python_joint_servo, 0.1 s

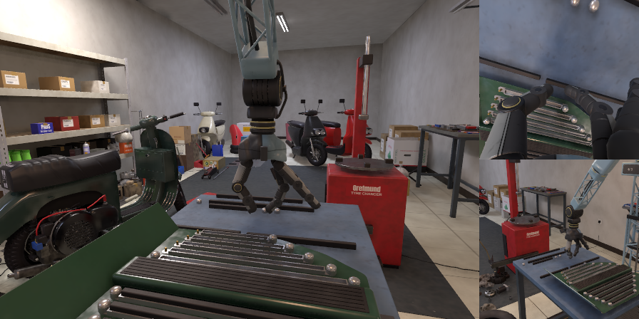R joints -15 86 -37 106 107 39 75, 566 -173 904, 2 1 -100, -99 -12 -2, 20, tips 0 -23 176, 30 124 157, 0 20 178, -30 125 157. Torso joints 915. Camera 524 501 1142, 14 -97 -18, -99 -13 -2
arm.servo_j([-0.259, 1.510, -0.638, 1.848, 1.869, 0.673, 1.304])
arm.gripper.move(0.020)
arm.move_thumb(0.000, -0.023, 0.176)
arm.move_index(0.030, 0.124, 0.157)
arm.move_middle(0.000, 0.020, 0.178)
arm.move_ring(-0.030, 0.125, 0.157)
torso.move(0.915)

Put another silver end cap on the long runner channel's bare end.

arm.servo_j([-0.203, 1.533, -0.662, 1.901, 1.936, 0.717, 1.164])
arm.gripper.move(0.021)
arm.move_thumb(0.000, -0.024, 0.176)
arm.move_index(0.030, 0.124, 0.158)
arm.move_middle(0.000, 0.021, 0.178)
arm.move_ring(-0.030, 0.124, 0.157)
